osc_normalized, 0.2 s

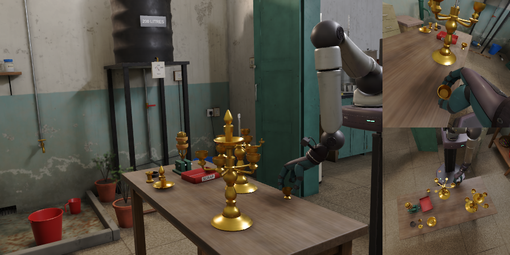R 464 14 36, 39 9 -92, 21 -98 0, 34, tips 15 23 124, 24 71 126, 6 72 125, -10 40 59, -21 40 53. Base. Camera 1190 1016 462, -34 -93 -15, -94 35 -5

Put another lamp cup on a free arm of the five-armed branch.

[0.001, 0.000, 0.051, 0.000, 0.000, 0.000, 0.60, 0.000, 0.000, 0.000, 0.000, 0.000, 0.000, 0.000, 0.000, 0.000, 0.000, 0.000, 0.000, 0.000, 0.000, 0.000, 0.000, 0.000, 0.000]
